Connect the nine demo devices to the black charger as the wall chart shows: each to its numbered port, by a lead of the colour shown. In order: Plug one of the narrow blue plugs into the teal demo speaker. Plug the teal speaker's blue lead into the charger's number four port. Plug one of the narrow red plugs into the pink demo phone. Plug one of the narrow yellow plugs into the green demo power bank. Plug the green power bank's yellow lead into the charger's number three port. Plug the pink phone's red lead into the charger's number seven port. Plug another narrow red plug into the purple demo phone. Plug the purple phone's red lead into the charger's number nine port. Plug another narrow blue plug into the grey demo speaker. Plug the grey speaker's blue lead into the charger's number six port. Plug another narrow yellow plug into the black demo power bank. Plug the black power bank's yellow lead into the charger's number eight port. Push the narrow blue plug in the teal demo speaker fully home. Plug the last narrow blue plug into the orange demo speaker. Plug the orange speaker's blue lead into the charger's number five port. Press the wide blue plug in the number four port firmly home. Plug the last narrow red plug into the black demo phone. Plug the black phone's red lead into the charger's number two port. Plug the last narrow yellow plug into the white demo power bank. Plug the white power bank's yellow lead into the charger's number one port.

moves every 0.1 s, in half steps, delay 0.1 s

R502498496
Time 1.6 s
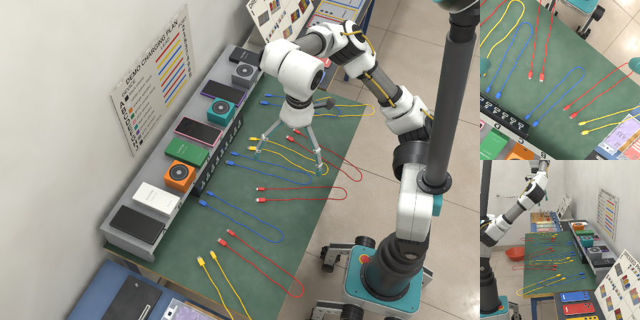C556 R529746431500600500469500405175t500404700i583548700m417548700e568715499

R502494496
R505486497e504492499
R507474495501500502500e509478499
R507462495e514466495
R508452494e517456493
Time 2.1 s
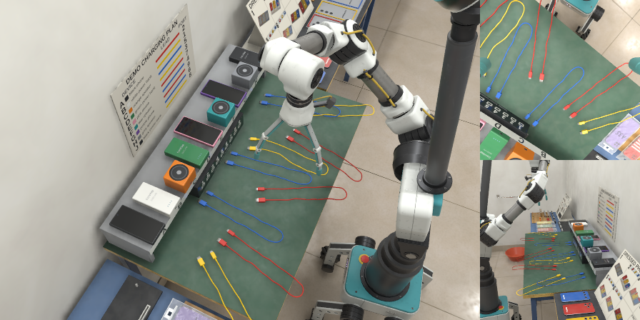C556 R529743431500600500469500405175t500404700i583548700m417548700e570711498

R504444495e518452490
R501436497e518446488
R502434496e518444488
R502438496e518446490
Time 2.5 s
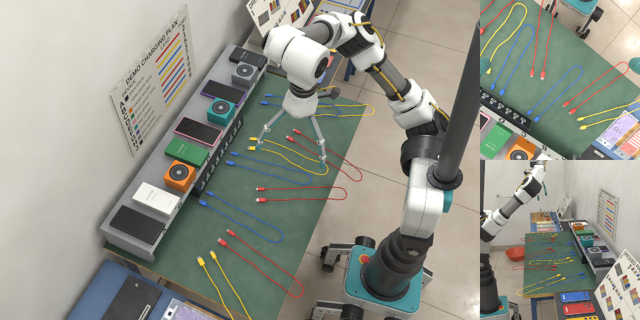C556 R530733431500600500469500405175t500404700i583548700m417548700e573701496

R501444497e514448493
R499446498e514448493
R501446497e513450494
R501448497e511450495
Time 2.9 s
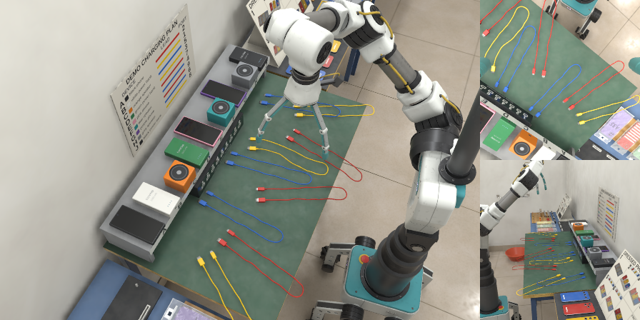C556 R530723431500600500469500405175t500404700i583548700m417548700e576692494

R501446497e511450495
R501446497e510450493
R501448497e508452494
R501448497e508452494
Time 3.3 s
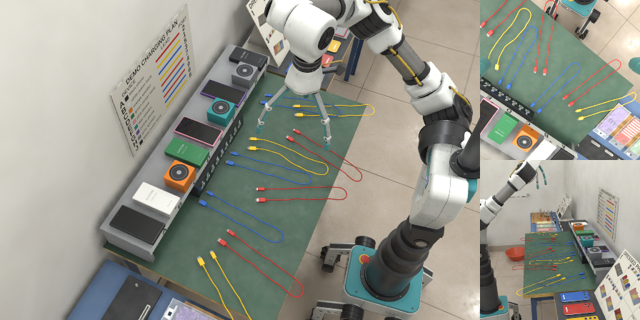C556 R530714431500600500469500405175t500404700i583548700m417548700e578683493

R501450497e507452495
R501448497e507452495
R501450497e505454497
R499450496e505454497
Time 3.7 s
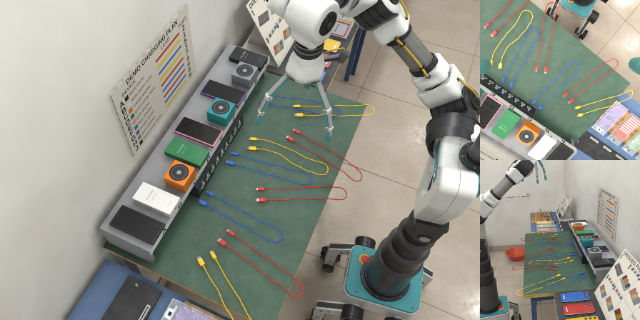C556 R530705431500600500469500405175t500404700i583548700m417548700e579674491

R499452496e503454498
R501450497e503452498
R501452497e503454501
R499450498500500500500e502452499
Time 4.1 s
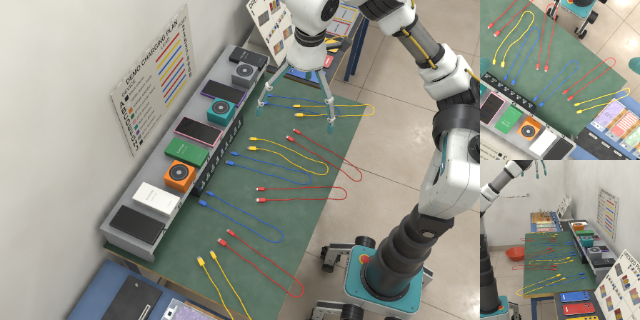C556 R529697431500600500469500405175t500404700i583548700m417548700e580666491

R499448498e502452499
R501448497e502452499
R501454497e501454502
R501464497e500458507
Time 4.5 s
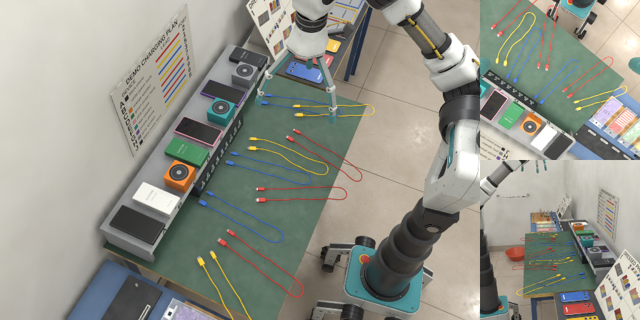C556 R529689431500600500469500405175t500404700i583548700m417548700e581657490

R501474497e497470507
Re499484506
hold
hold
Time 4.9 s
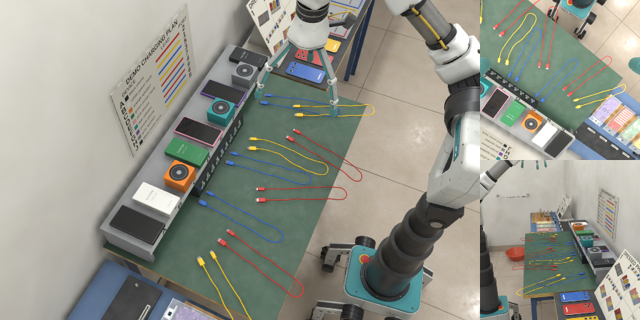C556 R529685432500600500469500405175t500404700i583548700m417548700e581653491

hold
B500503499
B502512496
B504526491
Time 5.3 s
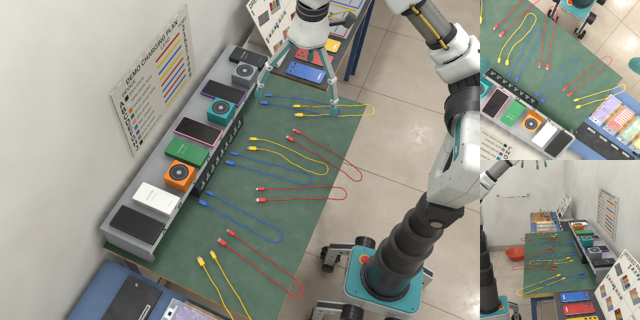C556 R529685432500600500469499405175t500404700i583548700m417548700e580653489

B505539486
R495500475502500499500 B506549483
B508556481
R498498487 B508560479
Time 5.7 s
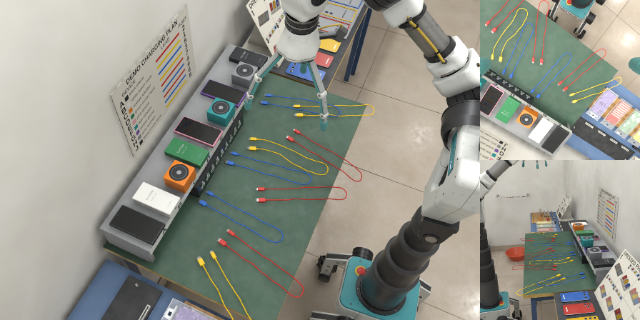C556 R520685417500600500464500407175t500404700i583548700m417548700e574653471

B508561478
B508558479
B508552481
B507544484
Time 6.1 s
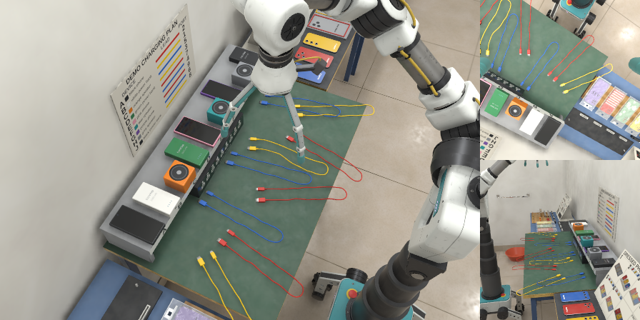C556 R508685400500600500458500409175t500404700i583548700m417548700e567653454

B505534488
B503521492
B501509497
hold
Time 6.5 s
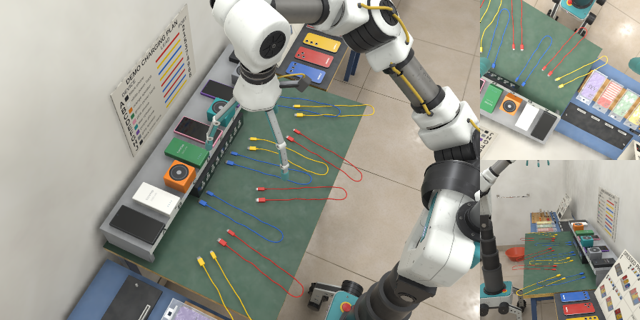C556 R503685394500600500456501410175t500404700i583548700m417548700e565653449

hold
hold
hold
hold
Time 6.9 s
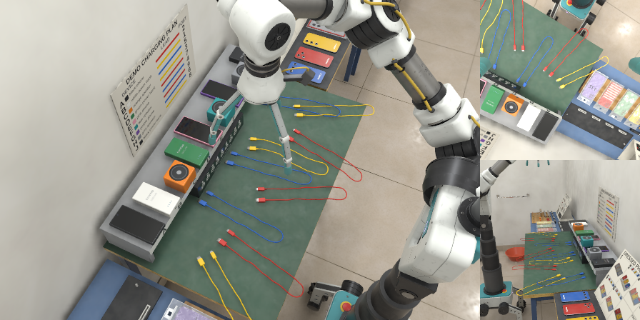C556 R505685397500600499456499410175t500404700i583548700m417548700e564653448

hold
hold
hold
hold
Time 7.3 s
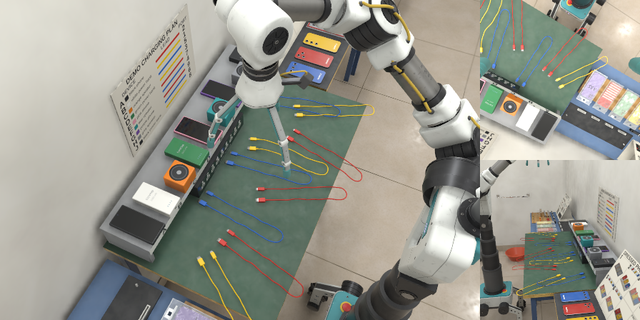C556 R504685395500600500456500410175t500404700i583548700m417548700e564653447

hold
R502498496t500503499i496498500m504498500
Rt500519505i482490506m518490506
Rt500521505i482490505m518490505
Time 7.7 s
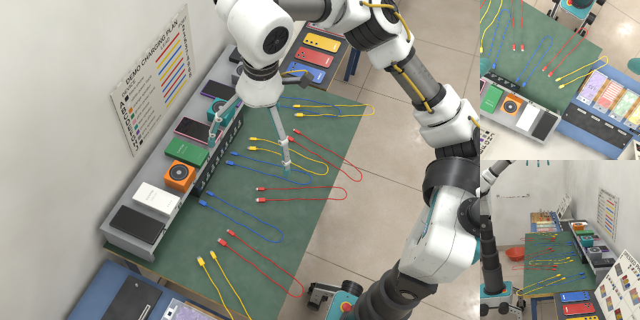C556 R504685396500600500456500410165t500411701i577544701m423544701e564653447

Rt500521504i482490504m518490504
Rt500521503i482489503m518489503
Rt500521502i482489502m518489502
Rt500521501i482489501m518489501
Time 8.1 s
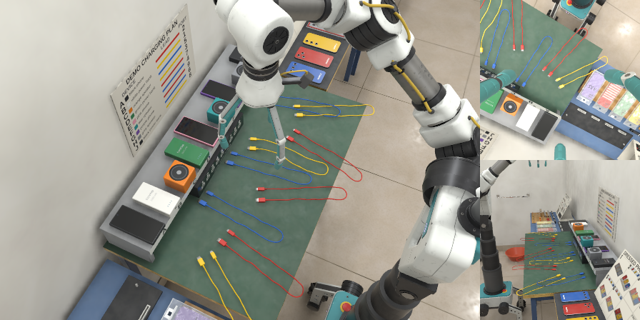C556 R504685396500600500456500410106t500441706i552530707m448530707e564653447

Rt500521500i482490500m518490500
Rt500521499i483490499m517490499
Rt500520497i487492498m513492498
Rt500520497i491495498m509495498
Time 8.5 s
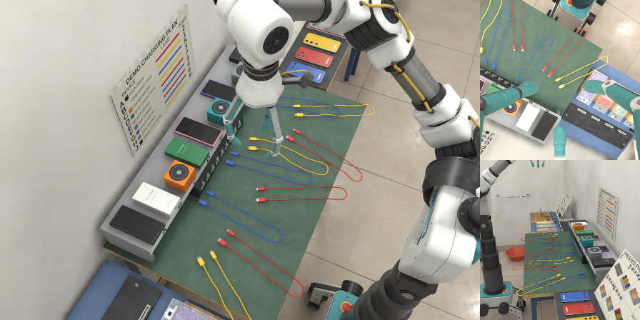C556 R504685396500600500456500410053t500470705i530517706m470517706e564653447

Rt500520495i493496497m507496497
Rt500520495i494497497m506497497
Rt500519494i494497497m506497497
Rt500519493i494497497m506497497
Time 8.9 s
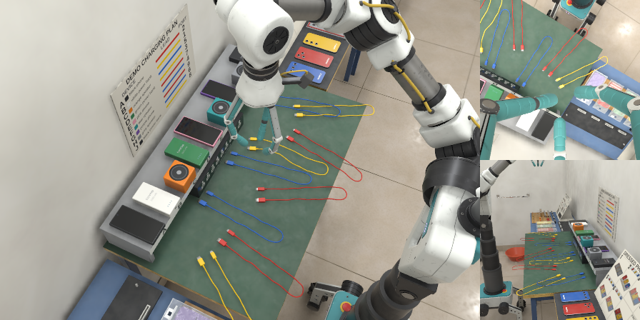C556 R504685396500600500456500410022t500496698i521512702m479512702e564653447

Rt500518492
R502498492t500518491
Rt500517490
R502496492t500516490
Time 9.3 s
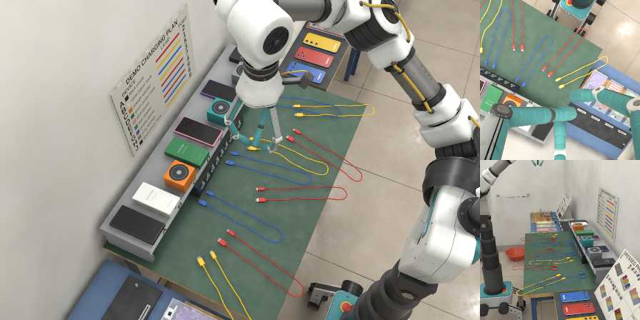C556 R504685395500600500456500410028t500521687i517510700m483510700e564653447

Rt500516489
Rt500515488
R502498496t500514488
Rt500513487
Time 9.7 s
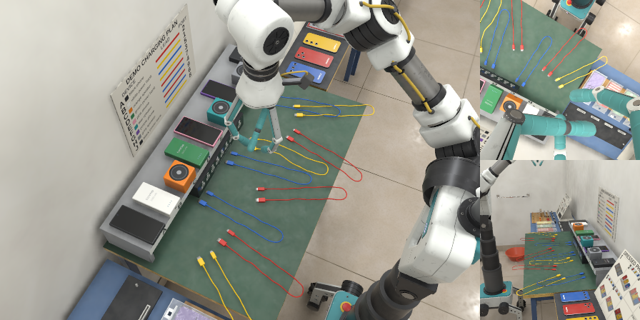C556 R504684395500600500456500410042t500542671i517510700m483510700e564653447

Rt500510489
R499502496t500506491
R497506495496498501500t500503493
R490514492491496501500t500502494
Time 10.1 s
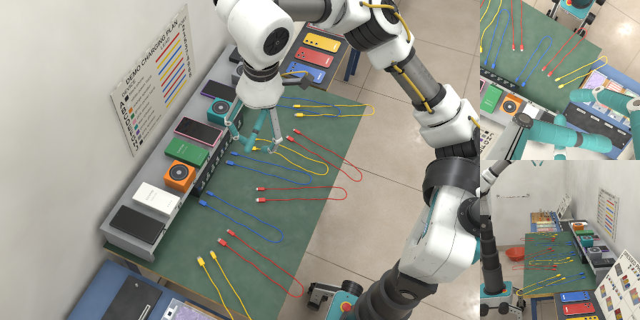C556 R504685395500600499456499410049t500552658i517510700m483510700e564654447

R483522490487492502500
R475532488482490502500
R471542486476490504500
R466548482470488506500e489550548
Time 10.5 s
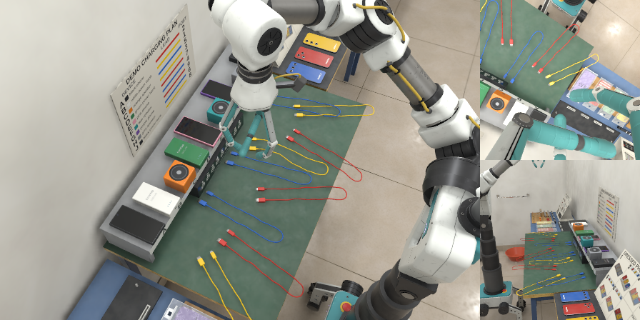C556 R500690393499599489461490409050t500553654i517510700m483510700e562659451

R465552480464488508500e490558556
R463556477460488508500e493566561
R459560472456488511500
R456560472453490513500
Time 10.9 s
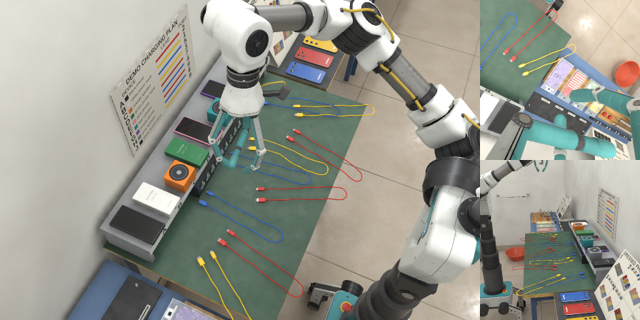C556 R493700388495594467469467411050t500553654i517510700m483510700e560669461

R456560472449492513500e496602568
R459556475444496517500e504610573
R459554479442500518500e515616575
R458550485440504519500e524622574
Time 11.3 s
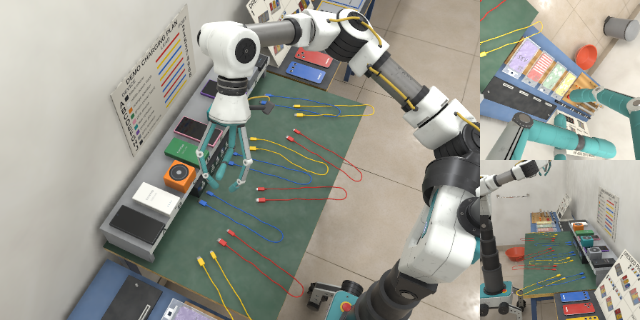C556 R485709382489579439476439425050t500553654i517510700m483510700e560687473

R458548492439510520500e530628569
R456546503439516520500e542634568
R458544517439524520500e554638565
R459544533442530518500e564638558
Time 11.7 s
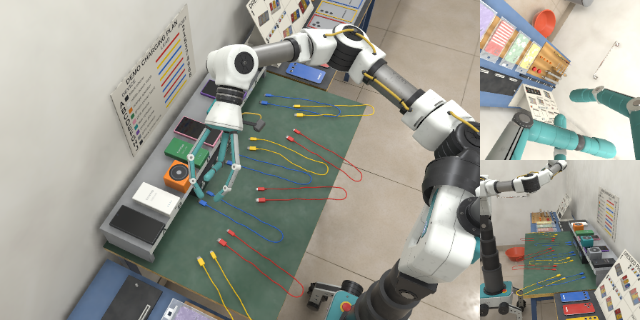C556 R476715381475550417480414454050t500553654i517510700m483510700e567709484

R461548549445538518500e575634553
R462552565450544515500e584632544
R466560581453550513500e595624539
R473570596459554511500e605616533
